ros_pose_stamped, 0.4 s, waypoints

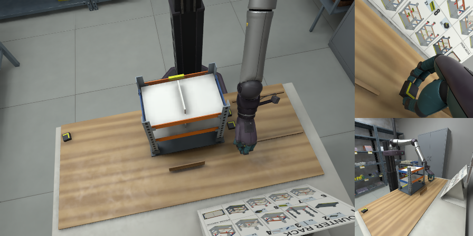R 701 50 70, -1 -17 -99, 100 -4 0, 26, tips 15 24 124, 24 66 125, 6 65 125, -10 41 56, -22 41 51. Base. Camera 1032 -212 992, -47 4 -88, 19 98 -5
pose: {position: {x: 0.7012, y: 0.0503, z: 0.0701}, orientation: {x: 0.720, y: 0.689, z: -0.063, w: 0.060}}
gripper: {position: 0.0264}
thumb: {thumb_x: 0.0154, thumb_y: 0.0239, thumb_z: 0.1243}
index: {index_x: 0.0236, index_y: 0.0655, index_z: 0.1251}
middle: {middle_x: 0.0060, middle_y: 0.0652, middle_z: 0.1252}
ring: {ring_x: -0.0102, ring_y: 0.0413, ring_z: 0.0565}
little: {little_x: -0.0216, little_y: 0.0409, little_z: 0.0512}
base: {forward: 0.0000, left: 0.0000, turn_left: 0.000}

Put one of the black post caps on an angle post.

pose: {position: {x: 0.6641, y: 0.0685, z: 0.1651}, orientation: {x: 0.781, y: 0.619, z: -0.068, w: 0.054}}
gripper: {position: 0.0110}
thumb: {thumb_x: 0.0154, thumb_y: 0.0369, thumb_z: 0.1218}
index: {index_x: 0.0227, index_y: 0.0594, index_z: 0.1239}
middle: {middle_x: 0.0056, middle_y: 0.0597, middle_z: 0.1231}
ring: {ring_x: -0.0101, ring_y: 0.0432, ring_z: 0.0555}
little: {little_x: -0.0214, little_y: 0.0414, little_z: 0.0511}
base: {forward: 0.0001, left: -0.0001, turn_left: 0.000}
